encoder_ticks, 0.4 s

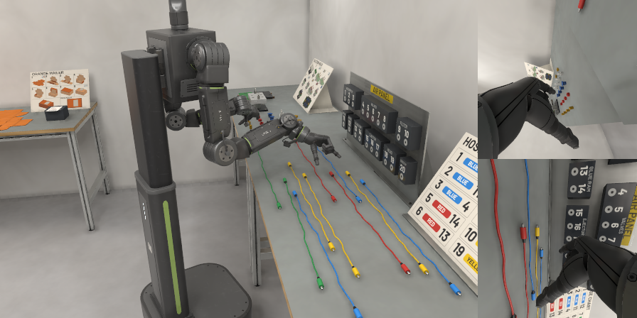R joints -7 7 -4 109 -42 -64 -1, 454 -344 93, 2 -73 -68, 100 -4 7, 61, tips 13 -11 103, 13 89 104, 5 37 62, -8 34 56, -18 32 50. L joints -4 5 -20 108 -50 -75 8, 454 249 93, 4 73 -68, -100 -2 -7, 61, tips 13 11 103, 13 -89 104, 5 -37 62, -8 -33 56, -18 -33 50. Torso joints 880. Base. Camera -475 -1433 687, 42 82 -38, 88 -47 -5
1970,2125,2007,3292,1574,1317,2042,61,13,-11,103,13,89,104,5,37,62,-8,34,56,-18,32,50,2002,2108,1825,3275,1476,1198,2144,61,13,11,103,13,-89,104,5,-37,62,-8,-33,56,-18,-33,50,880,0,0,2048

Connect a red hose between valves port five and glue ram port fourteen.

1968,2142,1989,3248,1560,1338,2097,50,13,-2,103,13,80,103,5,37,62,-9,34,56,-17,32,51,1999,2109,1822,3230,1463,1227,2185,50,13,2,103,13,-79,103,5,-37,62,-9,-33,56,-18,-33,50,880,0,0,2048
